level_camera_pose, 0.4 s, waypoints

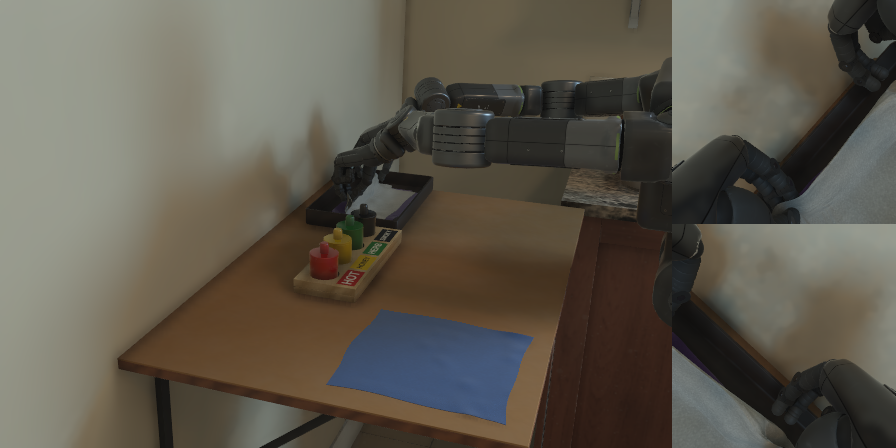R 89 579 1822, -12 99 4, -97 -13 20, 31, tips 15 24 125, 24 70 125, 6 70 125, -10 40 66, -22 39 60. L 36 579 1660, -20 98 7, 80 21 -57, 0, tips 16 -40 123, 23 -54 125, 6 -53 124, -10 -43 56, -22 -41 51. Base. Camera 1531, 0 36 93, 100 -1 0
R522645705488599504403487520031t500500500i500500500m500500500r500500500l500500500 L509645665480598507580521443000t500500500i500500500m500500500r500500500l500500500 B500500500

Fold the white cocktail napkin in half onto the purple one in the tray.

R522649705490599504403489520032l501500500 Lt502484493i498509496m500508496l501500501
